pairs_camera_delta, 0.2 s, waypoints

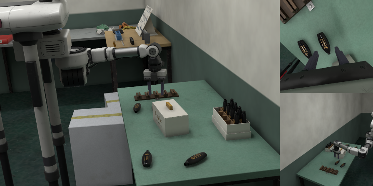R 84 -2 1871, 6 94 33, 97 1 -22, 53. Base. Camera 708, -6 -94 -33

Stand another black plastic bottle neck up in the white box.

position x=-7 y=+19 z=+13 rotation rx=-0.5 ry=-8.0 rz=-2.8
